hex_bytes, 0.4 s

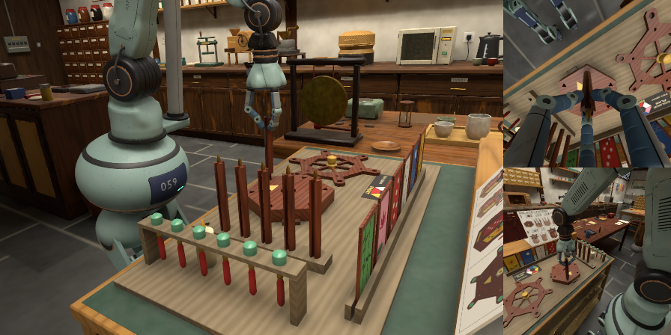R 28 215 867, -1 100 1, 100 1 -6, 14, tips 0 -14 146, 14 7 146, -14 8 146. Base. Camera 1212, -2 36 93, 100 6 0

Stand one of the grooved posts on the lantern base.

7FF7F08717E07ED801FF6800800800800800800800800800800800800
